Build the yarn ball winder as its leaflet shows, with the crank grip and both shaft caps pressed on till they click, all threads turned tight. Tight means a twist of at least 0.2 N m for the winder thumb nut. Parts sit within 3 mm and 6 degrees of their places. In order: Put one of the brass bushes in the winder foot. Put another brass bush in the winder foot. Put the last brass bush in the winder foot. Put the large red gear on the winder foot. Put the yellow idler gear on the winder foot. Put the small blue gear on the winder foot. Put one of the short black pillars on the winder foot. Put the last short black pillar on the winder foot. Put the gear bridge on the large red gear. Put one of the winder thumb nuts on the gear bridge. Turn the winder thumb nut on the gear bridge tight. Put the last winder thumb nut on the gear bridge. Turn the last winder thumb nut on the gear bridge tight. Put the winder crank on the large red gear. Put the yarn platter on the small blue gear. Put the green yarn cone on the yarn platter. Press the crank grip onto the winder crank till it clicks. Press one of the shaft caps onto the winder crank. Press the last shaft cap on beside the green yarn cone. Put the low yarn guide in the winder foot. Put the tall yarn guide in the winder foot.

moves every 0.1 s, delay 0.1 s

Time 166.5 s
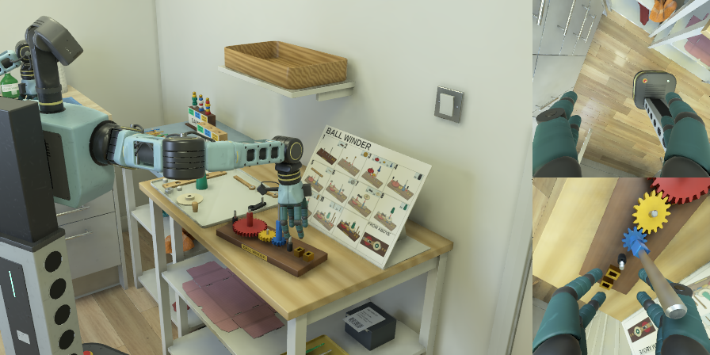C523 R523681583513599496523501597060t519460635i519537634m481537635r481463635e458614536 L307644709500600500589500454112t519566631i519434631m481434631r481566631e248622673

Rr500478496
hold
hold
hold
R502495507500496500500t500506500i500495500m500495499r500504500
R505490516501491500500r500505500
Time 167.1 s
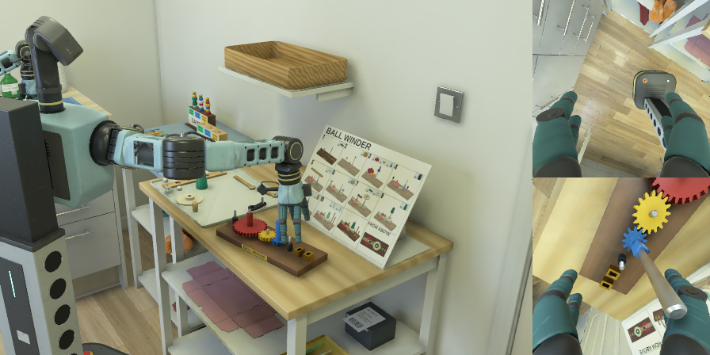C523 R523681583513599496523501597112t519434631i519565631m481566632r481435631e458614536 L307644709500600500589500454112t519566631i519434631m481434631r481566631e248622673

R508484529501484500500t500505500i500495500
R508480541500478500500t500505500i500496500m500496500r500504500
R505477556500471499500t500505500i500495500m500495500r500504500
R499476569500465499500t500505500m500495500r500504500
R488478576501461499500t500505500i500496500m500495500r500504500
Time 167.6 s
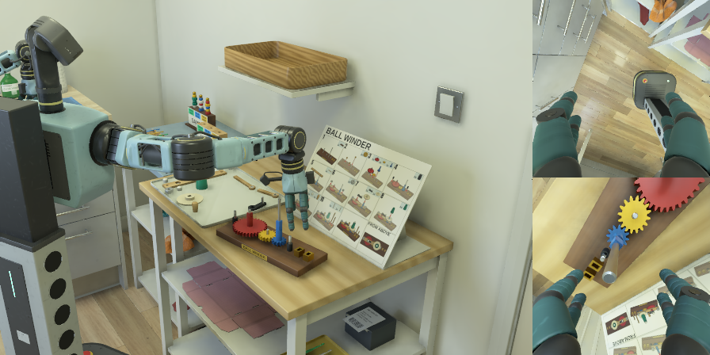C523 R525675596514599500499500600096t519445631i519557631m481558631r481442631e465616543 L307644709500600500589500454112t519566631i519434631m481434631r481566631e248622673

R476482579501459500500t500505500i500496500m500495500r500504500
R463487576501458500500t500505500i500496500m500495500r500504500
R453492572501457500500t500505500i500496500m500495500r500504500
R445497567501457500500t500505500i500496500m500495500r500504500
R439500564501457500500t500505499i500496500m500495500r500504500
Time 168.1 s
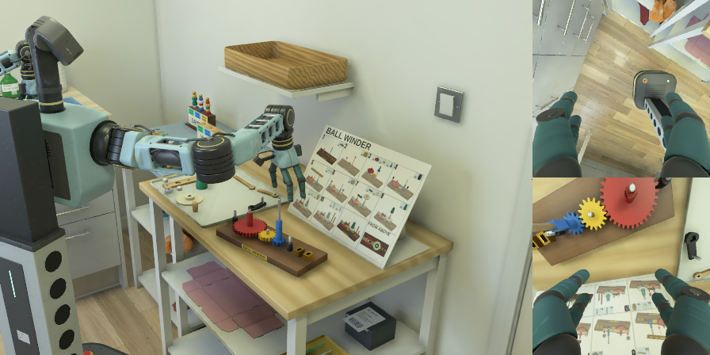C523 R516670622512599506452500588084t519451631i519552631m481551631r481447631e473621552 L307644709500600500589500454112t519566631i519434631m481434631r481566631e248622673

R435502561500457500500t500505496i500496500m500495500r500504500
R433503559500458500500t500506493i500496500m500495499r500504500
R432504557500458500500t500505491i500496500m500495497r500504500
R432504557501458501500t500505491i500496498m500494493r500504499
R432504558501457501500t500506493i500496496m500494491r500504499e513520555
